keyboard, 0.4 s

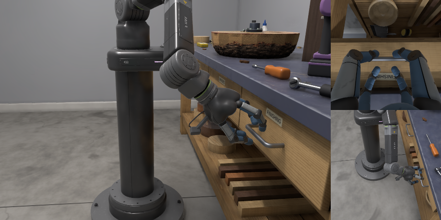R 224 269 692, 76 64 8, 38 -55 74, 48, tips 0 -32 147, 32 0 147, 0 31 147, -32 0 147. Camera 953, 0 30 96, 100 0 0

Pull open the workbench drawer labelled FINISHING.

> d17 f14 w2
